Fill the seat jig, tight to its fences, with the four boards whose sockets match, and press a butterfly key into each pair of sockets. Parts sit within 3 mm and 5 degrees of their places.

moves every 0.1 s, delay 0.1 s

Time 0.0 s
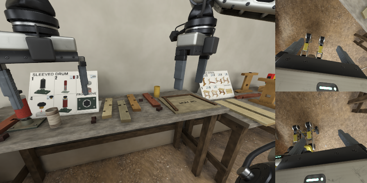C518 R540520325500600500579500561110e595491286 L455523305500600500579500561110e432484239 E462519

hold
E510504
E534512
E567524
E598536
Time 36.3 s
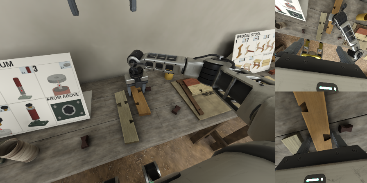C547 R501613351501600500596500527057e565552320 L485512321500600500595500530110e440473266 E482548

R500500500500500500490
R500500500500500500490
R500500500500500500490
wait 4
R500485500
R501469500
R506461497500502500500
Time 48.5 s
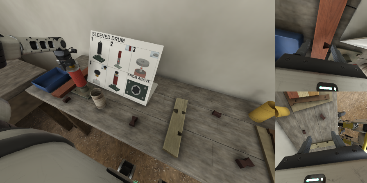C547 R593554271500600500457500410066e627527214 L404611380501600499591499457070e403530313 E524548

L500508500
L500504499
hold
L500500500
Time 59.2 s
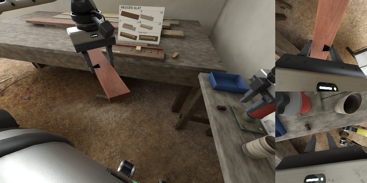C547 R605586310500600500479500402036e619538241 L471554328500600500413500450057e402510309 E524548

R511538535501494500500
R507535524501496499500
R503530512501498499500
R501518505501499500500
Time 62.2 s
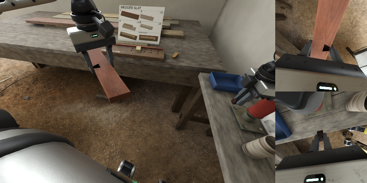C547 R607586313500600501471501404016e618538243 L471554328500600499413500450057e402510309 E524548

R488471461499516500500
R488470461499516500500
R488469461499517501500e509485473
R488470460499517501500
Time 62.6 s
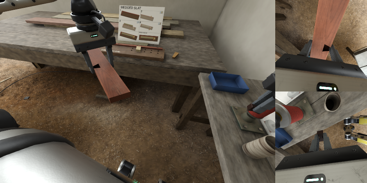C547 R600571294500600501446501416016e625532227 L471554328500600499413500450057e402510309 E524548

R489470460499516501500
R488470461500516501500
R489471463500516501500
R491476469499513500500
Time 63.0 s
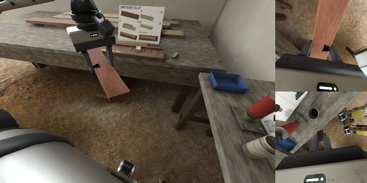C547 R595558277500600502427501432016e627527216 L471554328500600500413500450057e402510309 E524548

R493483478499509500500
R496492489499505501500
R499499497
R500502500
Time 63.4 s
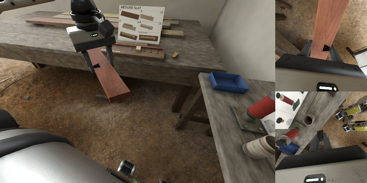C547 R593553271500600500421500439016e627526213 L471554328500600500413500450057e402510309 E524548

hold
hold
hold
B498500499
B493500495
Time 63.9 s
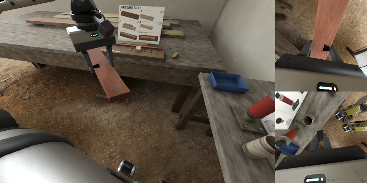C547 R593554271500600500421500439016e627526213 L471554328500600500413500450057e402510309 E524548

B486500490
B479500486
B472501481
B465501476
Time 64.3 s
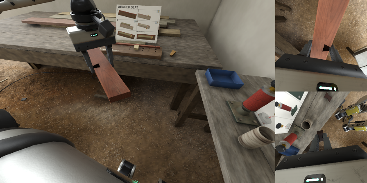C547 R593554271500600500421500438016e627526212 L471554328500600499413500450057e402510309 E524548

R500499498 B459501472
B453501469
R500500499 B448502465
L500499500 B443502461
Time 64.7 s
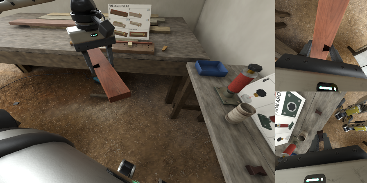C547 R593554270500600500421500438016e627526212 L471554328500600499413500450057e402510309 E524548

B439502459
B436502457
L500499499 B433503454
B431503453
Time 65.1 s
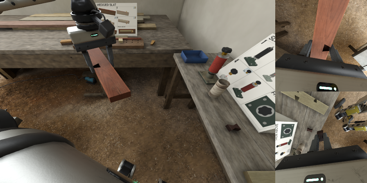C547 R593554270500600500421500438016e628526218 L471554328500600499413500450057e402510311 E524548

B430503452
B429503452
B429503452
B431503453
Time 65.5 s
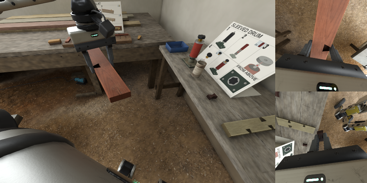C547 R593554270500600500421500438016e628526218 L471554328500600499413500450057e402510311 E524548

B433503454
B435503456
B438503458
B441502460
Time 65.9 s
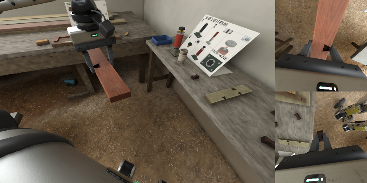C547 R593554271500600501421500438016e628526218 L471554328500600500413500450057e402510311 E524548

B446502463
B451501467
B457501471
B463501475
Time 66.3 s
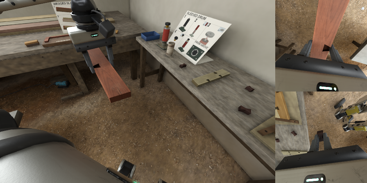C547 R593554271500600501421500438016e627526212 L471554328500600500413500450057e402510310 E524548

B470501479
R500500501 B477500484
B484500489
B491500494
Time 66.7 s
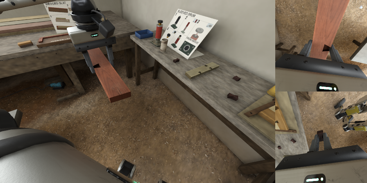C547 R593554271500600501421500438016e627526213 L471554328500600500413500450057e402510310 E524548

B498500496
B505500492
B511500483
L500499500 B518500473
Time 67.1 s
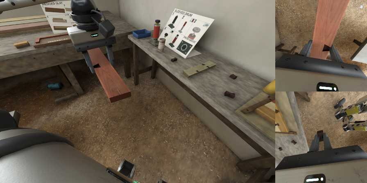C547 R593553271500600500421500438016e627526213 L471554328500600500413500450057e402510308 E524548

L500499500 B525499463
B531498454
R501501500 L502500501 B535498446
R501500499500501500500 B540498440
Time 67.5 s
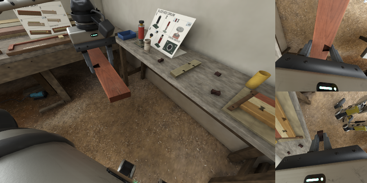C547 R593554270500600500421500439016e627526212 L471554328500600500413500450057e402510309 E524548

B544498434
B548497428
B550496424
B552496422
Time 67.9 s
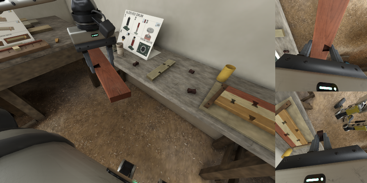C547 R594553270500600501421500439016e627526212 L471554328500600499413500450057e403510310 E524548

B553496421
B553496421
L501499500 B551496423
B549497426
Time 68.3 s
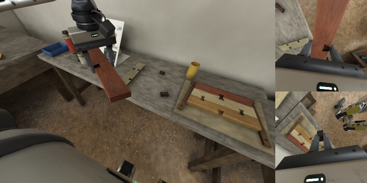C547 R593553270500600501421500439016e626526213 L471554328500600499413500450057e399510304 E524548

B547497430
B544497434
B539498441
B534498448
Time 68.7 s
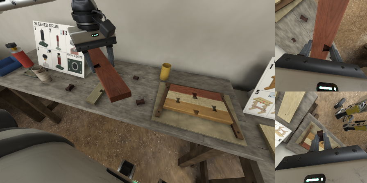C547 R593554270500600500421500439016e627526212 L471554328500600499413499450057e402510309 E524548

B529499457
R500500500 L499499499 B523499466
B517500475
B510500484
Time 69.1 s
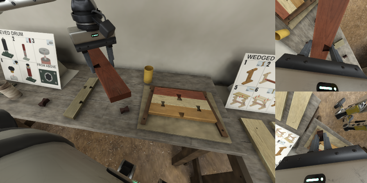C547 R593554270500600500421500439016e626526212 L471554328500600499413499450057e401510308 E524548

R499500500 L498498499
hold
hold
R500500500500499500500
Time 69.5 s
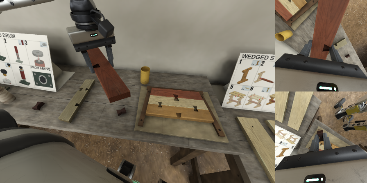C547 R593554271500600500421500439016e627526213 L471554327500600500413500450057e402510310 E524548

hold
hold
L500497500
L500487500
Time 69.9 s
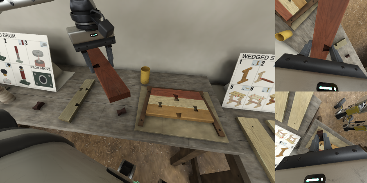C547 R593554271500600500421500438016e627526212 L471554327500600500413500450057e402510309 E524548

L501478499500501500500
L505481497500504500500
L511492496500509500500
L520506492500517500500
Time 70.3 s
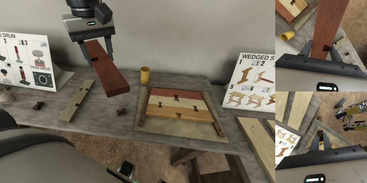C547 R593554271500600500421500438016e627526212 L472547327500600500411500454057e403508310 E524548

L529517488500524500500
L534523487500528500500e525493516
L535524486500529500500
L535524485500529500500
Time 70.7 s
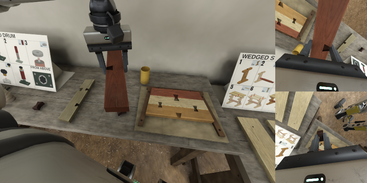C547 R593554271500600500421500438016e627526212 L485555322499600499401499490057e412505315 E524548

L535524485500530499500
L536524486500530499500
L536524486500530499500e538503515
L536524486500530499500e540504513
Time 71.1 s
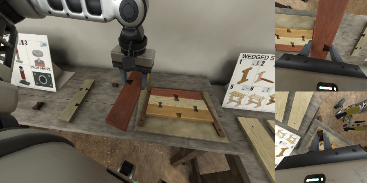C547 R593554271500600500421500438016e627526212 L501566315499600500406499535057e427506323 E524548

L535524486500529500500e541506511
L535524486500529500500
L535523486500530499500
L536523486500530499500
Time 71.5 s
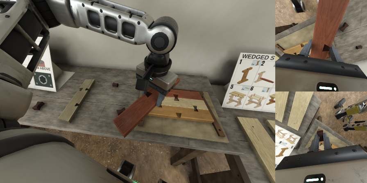C547 R593554271500600500421500438016e627526212 L516577309499600500432499573057e446508328 E524548

L536524486500529499500
L535524486500529500500e542514498
L535524486500529500500e541513495
L535523486500529499500e539516493
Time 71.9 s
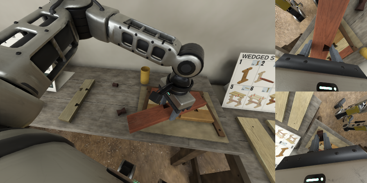C547 R593554271500600500421500438016e627526213 L534589301499600500476500597057e469517328 E524548

L534522487501528499500e537518491
L528519489501523499500e529513491
L520514492500517500500
L510508496500509500500
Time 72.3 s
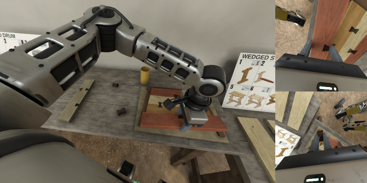C547 R593554271500600500421500438016e627526212 L545597296500600500509500600057e480522325 E524548

L503503499
L500501501
hold
L500499501500500500500
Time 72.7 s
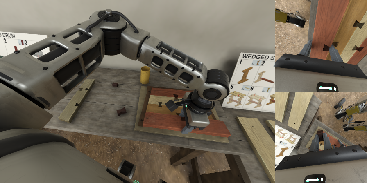C547 R593553271500600500421500438016e627526213 L547599296500600500514500599057e483524324 E524548

L500499500
L500501500
L500510500
L500520500499500499500
L500522500
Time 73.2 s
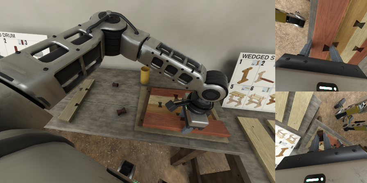C547 R593553271500600500421500438016e627526213 L547602296500600500514500599057e484527324 E524548

L500518501
L500513500
L500510499500500500510
L500504499500500500509
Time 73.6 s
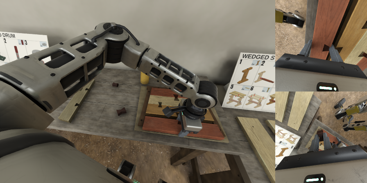C547 R593553271500600500421500438016e627526213 L547610296500600499515500599057e484531323 E524548

L500501500
hold
L500500500
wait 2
L500497501508500499500
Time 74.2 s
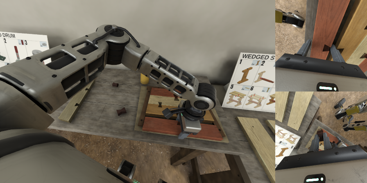C547 R593553271500600500421500438016e627526213 L547610296500600499515500599066e484531323 E524548

L500495501516500498500e514482493
L500494500519500498500
L501494502518500498500
L501496509511500498500
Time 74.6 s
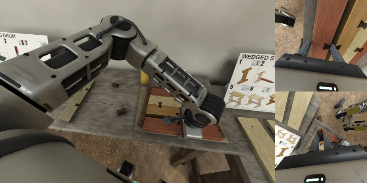C547 R593554271500600500421500438016e627526213 L547608297504597525514475596066e491525320 E524548

L501499516
L502500517
L502500513
L501500507
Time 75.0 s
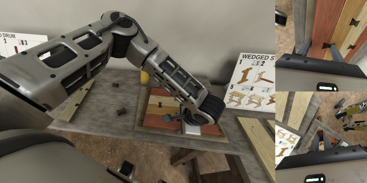C547 R593554271500600500421500438016e627526212 L548608302505596528514472595067e490524320 E524548

hold
L500500506502499500500
hold
hold
R500488501e499490502 L500497500501500500500
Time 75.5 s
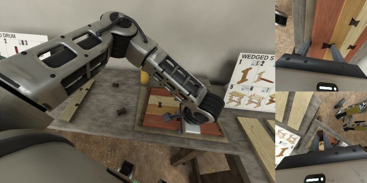C547 R593554271500600501421500438016e627526213 L548608302504596527514473595068e489524321 E524548

R500477501e499483502 L499493496500500500500
R497482505500502500500e498486508 L499478495497500500500
R494497511500506500500e498493513 L497466496494499501500
R490514522500511500500e498498519 L489467502493496501500
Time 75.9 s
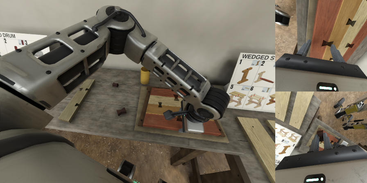C547 R593547272500600500420500440016e626521214 L547601301504597524513476596066e488522321 E524548

R486527531500515500500 L479474507494492500500
R483534537500517500500 L468482513495487500500
R482536538501517501500 L460486517496483500500
R482536538501518501500 L456488518496481499500e453490510
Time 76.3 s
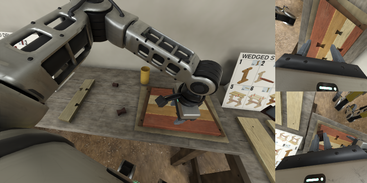C547 R586559286500600500408500460016e625522226 L536590305501599516499484599066e476516326 E524548

R482535538501518500500 L455488518497481499500
R482536538501518500500 L454488519497482500500
R482536538501518500500 L454487519497482500500
R482536538501518500500 L455487519497481499500
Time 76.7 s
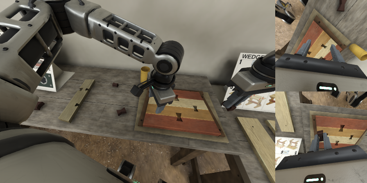C547 R578577305499600500400499490016e618529245 L514584314499599510467490594066e448512329 E524548

R483534537501518500500 L455487519497481499500e447497491
R486529531501515500500 L455488519497481499500e448496486
R490522523501511500500 L455488519498481500500e450502484
R495515512501506500500 L455487519498481500500e453506481
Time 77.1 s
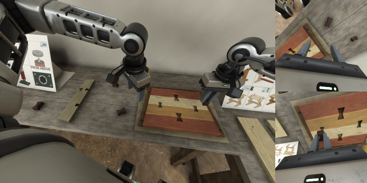C547 R572589317500600500401500511016e612533255 L496579322499600506444494583066e429511326 E524548

R498509504 L455487519498482499500e454506477
R500505500 L455487519498482499500e458507475
R500503500 L455487519498481500500
R500502500 L455488520499481500500
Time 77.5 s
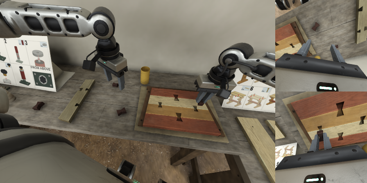C547 R571592319500600501401499514016e610536257 L477574330499600502423498564066e409514316 E524548

R500501500 L456488519499482499500
L463490516499485499500
L474492512499489500500
L486497507500494501500
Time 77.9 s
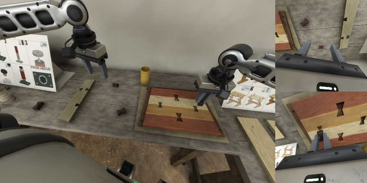C547 R571593319500600501401499514016e610536257 L459569338501600500409501542066e396520305 E524548

L496501502
L500502500
hold
hold
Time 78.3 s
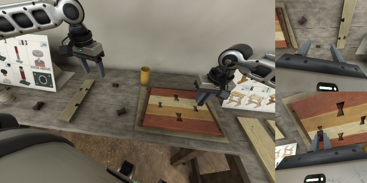C547 R571593319500600501401499514016e610536257 L457569339500600500408500539066e394521304 E524548

R501513499
R502526498499500499500
R502525499
R500515500
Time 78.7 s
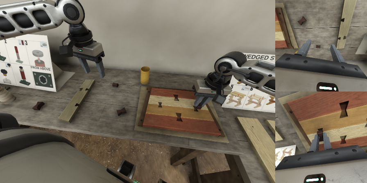C547 R572600319500600500401500514016e609539257 L457569339500600500408500540066e394521304 E524548

R500510500
R500508500
R500509500
R500509500
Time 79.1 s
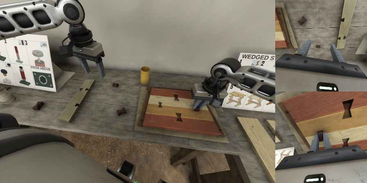C547 R572605319500600500401500514016e609542257 L457569339500600501408500540066e394521304 E524548

R500506500
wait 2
R500502500
R500501500500500500514
R500500500
